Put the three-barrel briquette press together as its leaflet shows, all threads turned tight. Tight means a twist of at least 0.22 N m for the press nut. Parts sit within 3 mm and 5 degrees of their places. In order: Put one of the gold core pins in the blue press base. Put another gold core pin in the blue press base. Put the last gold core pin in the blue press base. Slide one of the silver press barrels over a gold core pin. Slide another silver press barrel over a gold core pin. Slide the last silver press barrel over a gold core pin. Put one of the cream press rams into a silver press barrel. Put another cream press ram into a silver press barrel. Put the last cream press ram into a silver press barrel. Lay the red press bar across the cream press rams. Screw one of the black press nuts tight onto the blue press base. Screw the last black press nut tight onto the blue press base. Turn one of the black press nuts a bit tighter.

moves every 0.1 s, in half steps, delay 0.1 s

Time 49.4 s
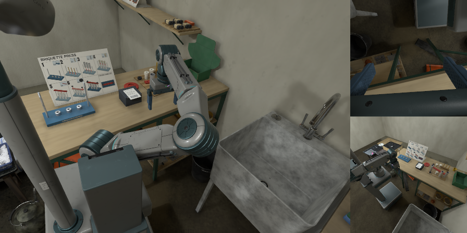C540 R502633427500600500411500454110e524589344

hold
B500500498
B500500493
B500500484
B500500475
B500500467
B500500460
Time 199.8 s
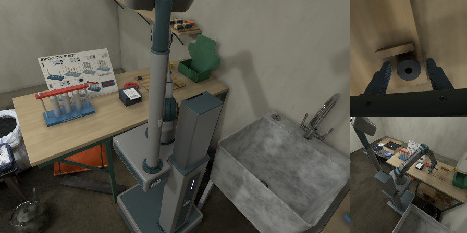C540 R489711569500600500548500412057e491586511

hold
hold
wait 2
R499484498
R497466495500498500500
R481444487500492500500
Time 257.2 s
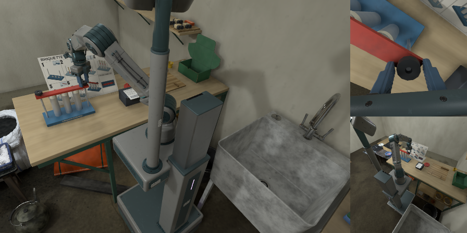C540 R385668506500600500528500596044e437575444

R498500501500486500500
R500500500500462500500
R501500502500430500500
R501500502500402500500
R500500500500384500500
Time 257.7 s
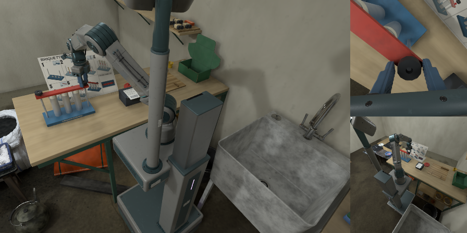C540 R385668506500600500503500600044e438574446

R500500500500376500500
R502498499500374500500
R500498500500376500500
R500500500500376500500
R500500500500376500500
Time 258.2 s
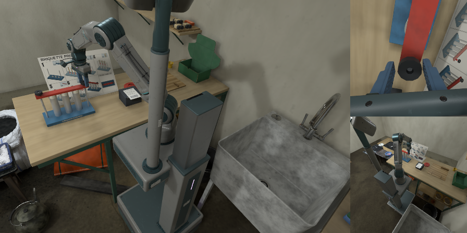C540 R385668506500600500413500549044e444571454

R502500499499374498500
R500500500499374498500
R500500500500376500500
R501500502500376500500
R503500500500376500500e513500522
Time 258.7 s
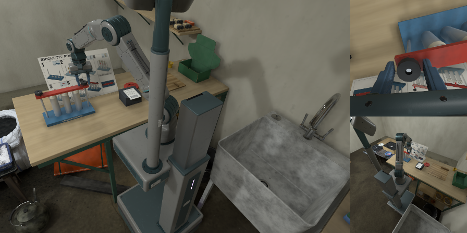C540 R385668506500600500418500443044e449569461

R500500500499376498500
R499500498499376498500
R500500500500376500500
R501500502498376501500
R500500500500374500500
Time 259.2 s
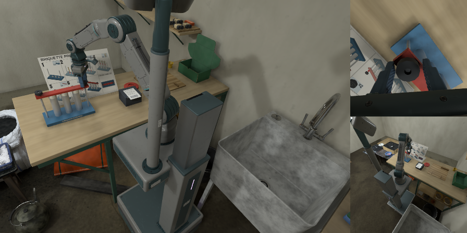C540 R385668506501600500515500401044e453569468

R500500500500374500500
R502500499500376500500
R501500502500376500500
R500500500500376500500
R500500500500376500500
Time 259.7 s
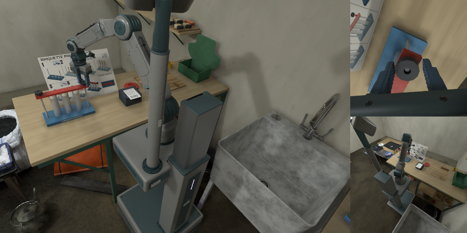C540 R385668507500600500596500471044e457570475

R500500500500376500500
R500500500500388500500
R500500500500412500500
R500500500500444500484
R500500500500474500500
